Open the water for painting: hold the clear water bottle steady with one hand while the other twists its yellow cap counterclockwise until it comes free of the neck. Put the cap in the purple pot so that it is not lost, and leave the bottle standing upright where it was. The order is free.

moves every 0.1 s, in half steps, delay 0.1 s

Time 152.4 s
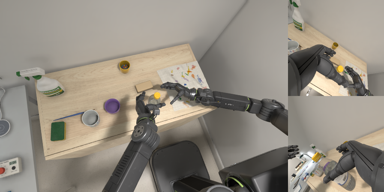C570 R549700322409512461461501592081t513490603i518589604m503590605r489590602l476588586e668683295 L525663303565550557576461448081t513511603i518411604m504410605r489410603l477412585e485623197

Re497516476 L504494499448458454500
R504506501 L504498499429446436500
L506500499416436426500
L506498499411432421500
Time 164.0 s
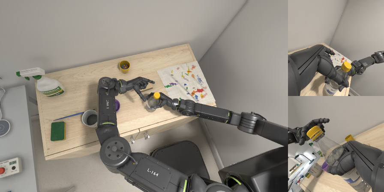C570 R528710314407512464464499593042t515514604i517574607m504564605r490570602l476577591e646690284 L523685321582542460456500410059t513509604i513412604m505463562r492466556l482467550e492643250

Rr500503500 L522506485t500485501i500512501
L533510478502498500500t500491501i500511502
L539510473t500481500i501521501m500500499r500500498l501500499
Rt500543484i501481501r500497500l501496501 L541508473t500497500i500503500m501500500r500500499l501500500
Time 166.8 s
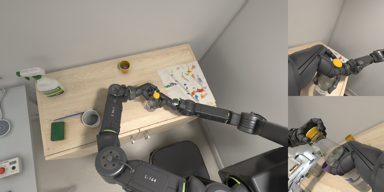C570 R528710314407512464464500593044t513514604i518577607m504564605r490571602l477579590e646690284 L533688315582542461457500410012t513477604i513444605m505463559r492466553l483467548e489643243

Rt501542485r500499500 Lt505461478i508539476r500500498l500500498
Rr500496500 Lt506458474i509541472m500500497r500500498l500500498
Lt506457472i509543469r500500498l500500498
Rr500502500 Lt506458473m500500498r500500498
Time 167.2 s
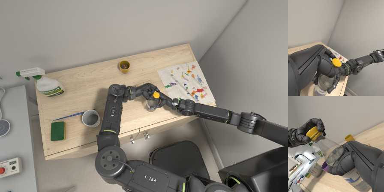C570 R528710314407512464464500593044t513514604i518578607m504564605r490569602l477579590e646689284 L533688315582542461457501410009t514474603i513442604m505463556r492466551l482467546e489643242

Lt506460474i510545469m500500498r500500498l500499498
Lt505462476m500500498r500499498
Rm500485495r500499500l501497501
Rr500496500 L502496500
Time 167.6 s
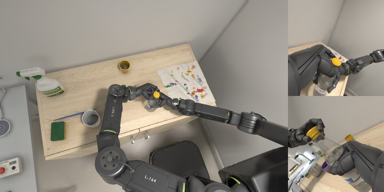C570 R528710314407512464464501593044t514514604i517578607m504564605r490572602l477579590e646689284 L533688315582542461457501410008t514473602i513441604m505463554r492466548l482466544e489643242

L504496499m500499499r499499499l500499499
Rt500541485r500502500 L508498497
L510498497
L509498495
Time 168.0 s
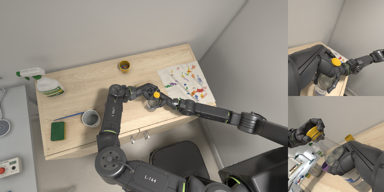C570 R528710314407512464464500593044t513514604i517578607m503564605r490571602l477579590e646690284 L534688315582542462457501410009t513473602i512441604m505462553r491465547l482465543e489643242

Rr500499500 Lt506461475i511547468r500499499l500499500
Rr500496500 L506496497500498500500
L504496498500494500500
Rr500503500 L504496498500482500500
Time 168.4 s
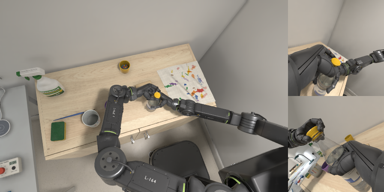C570 R528710314407512464464500593044t513514604i517578607m503564605r490569602l477579590e646690284 L534688314583542463458501409008t513472602i512441604m505462553r491464547l482465543e489643241

L503498496500470502500
L503498496500458502500
Rm501485496r500496500l501498501 L503498496500452500500
Rr500492499 L503498496500450500500
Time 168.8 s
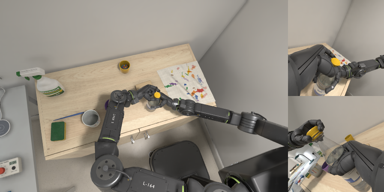C570 R528710314408512464464500593044t513514604i517578607m504564605r490572602l477579590e646689285 L535688314588543478476500403008t513472602i513442604m505462553r491464547l482465543e486642233

Rr500496500 L504496498500448500500
Rm500485495r500504500l501498501 L504496498500450500500
L504496498500454500500
L503496496500460500500t505460473i509543469
